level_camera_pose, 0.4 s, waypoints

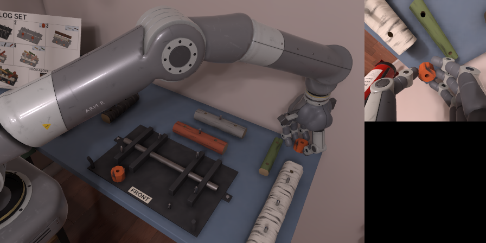R 381 564 594, 14 99 8, -29 -4 96, 35, tips 0 -26 176, 30 21 177, 0 32 179, -30 21 177. Base. Camera 640, 2 64 77, 100 -3 0
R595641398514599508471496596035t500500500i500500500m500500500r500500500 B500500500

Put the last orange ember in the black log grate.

R576636390512599511454496588019t500508498m500486496 B500500501
